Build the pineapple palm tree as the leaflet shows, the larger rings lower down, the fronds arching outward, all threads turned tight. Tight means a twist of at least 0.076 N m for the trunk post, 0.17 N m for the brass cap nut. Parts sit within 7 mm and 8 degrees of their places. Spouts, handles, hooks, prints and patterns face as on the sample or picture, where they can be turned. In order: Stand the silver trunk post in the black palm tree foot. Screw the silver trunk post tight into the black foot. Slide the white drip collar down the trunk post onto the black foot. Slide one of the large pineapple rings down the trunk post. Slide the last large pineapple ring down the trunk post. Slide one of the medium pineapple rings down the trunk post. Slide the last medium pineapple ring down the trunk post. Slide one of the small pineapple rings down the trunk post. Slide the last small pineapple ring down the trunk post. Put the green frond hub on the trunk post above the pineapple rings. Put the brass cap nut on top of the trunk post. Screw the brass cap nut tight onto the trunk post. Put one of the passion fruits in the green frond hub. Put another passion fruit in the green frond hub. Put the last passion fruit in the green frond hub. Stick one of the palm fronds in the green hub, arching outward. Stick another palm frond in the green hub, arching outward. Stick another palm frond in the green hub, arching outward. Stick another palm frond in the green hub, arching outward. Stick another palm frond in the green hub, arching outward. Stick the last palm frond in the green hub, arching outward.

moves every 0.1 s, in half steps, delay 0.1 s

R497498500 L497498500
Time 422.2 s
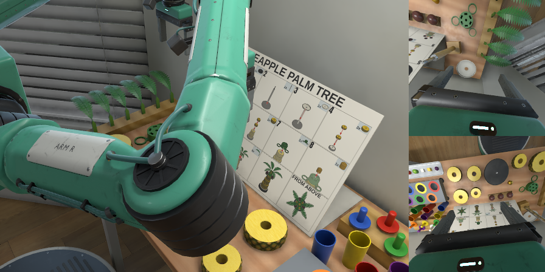C538 R510609405500600500435500576110e496573315 L481629514499600500435499576110e393585547

R502500491 L502490491
R510506477e503532487 L510476480498500499500
R524516454e500554476 L524464460
R535528435e489564461 L541458438501500498460
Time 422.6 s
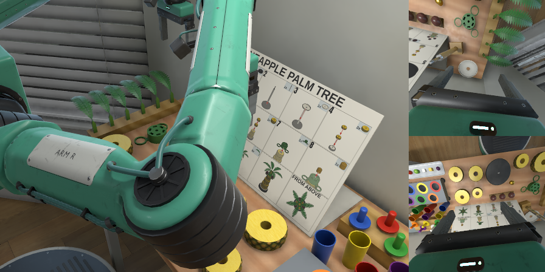C538 R511610402500600500434500576110e496576313 L483625511499600499435500576110e395584545

R542538425e480568453 L550468424501500498460
R542544422 L549486423500500500460
R539548428 L540504439498500499476
R537548434 L528514458
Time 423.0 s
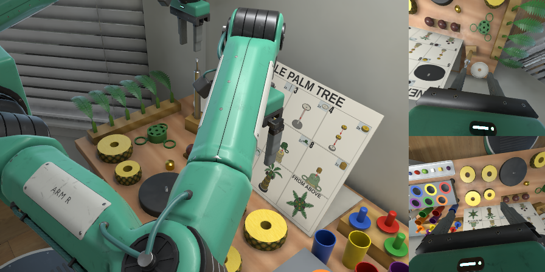C538 R521619385500600500435500576110e492592303 L493621495499600500435500576046e407580534

R529542448 L514512475
R519530463
R508516478
hold
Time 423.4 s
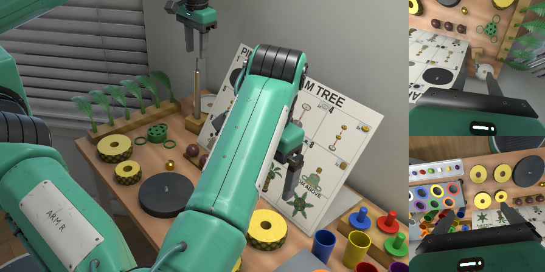C538 R528628375500600500435500576110e488604297 L497623491500600499435500576046e412582530

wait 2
R497498500
hold
R494496500 L494496500
hold
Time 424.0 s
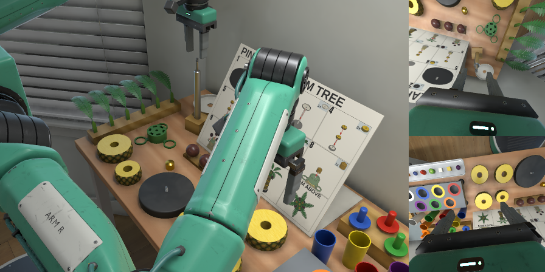C538 R528628375500600500435500576110e487605297 L497623491500600499435501576046e412582530

hold
hold
L498512499502500501500
L501530498
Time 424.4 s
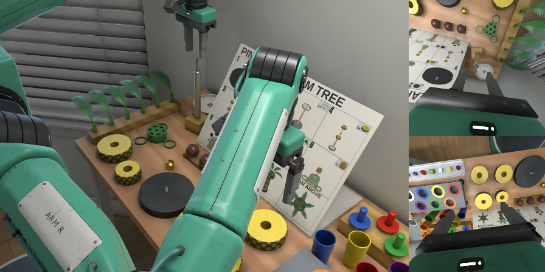C538 R528628375500600500435500576110e487605297 L496623491500600499435500576046e411581530

L500548500e504522501
L497558500e505528504
L497560500e505532504
L497556500e506532502
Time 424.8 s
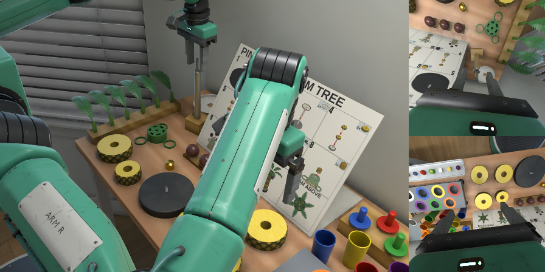C538 R528628375500600500435500576110e487605297 L497634491499600500435500576046e412586530

L497544500e504526501
L496530499e502518501
L496516499
L497506500
